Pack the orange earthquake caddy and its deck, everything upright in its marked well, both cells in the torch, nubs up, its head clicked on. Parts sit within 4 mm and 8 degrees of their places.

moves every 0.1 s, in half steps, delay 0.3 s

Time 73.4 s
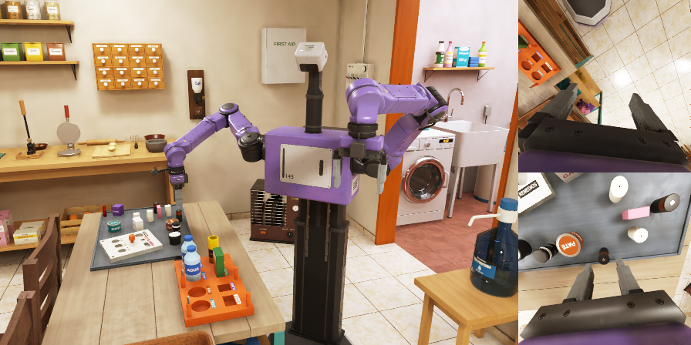C516 R412652642500600500464500593042e465566700 L560580479500600500590500457094e620536536

R500530498
R502544498
R502546500
R502546498
R500542500
R500528500
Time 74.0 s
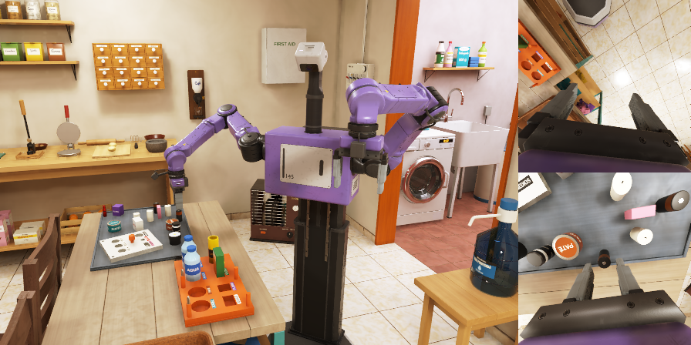C516 R412656642500600500464500593042e463567699 L560580479500600500590500457094e620536536

R500514500
hold
hold
hold
hold
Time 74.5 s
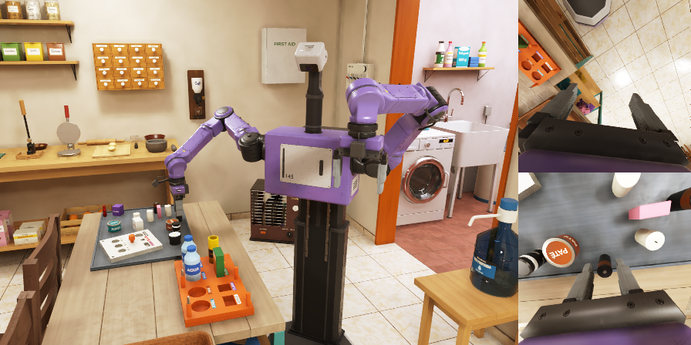C516 R412663642500600500464500593042e460569699 L560580479500600500590500457094e620536536

hold
R500500500500498500494
hold
R500500500500500500494
hold
R500500500500500500494
hold
R500500500500500500496
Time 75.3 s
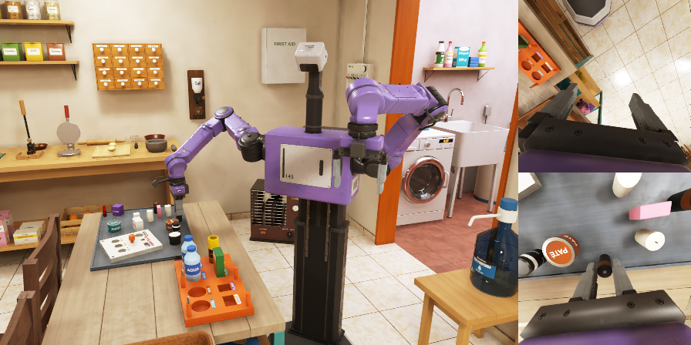C516 R412663642500600500463500593030e460569699 L560580479500600500590500457094e620536536

hold
R500484498500500500494e506488501
R501452496e516480502
R502420484e520474501
R503398463e514478500
R505396437e490486489
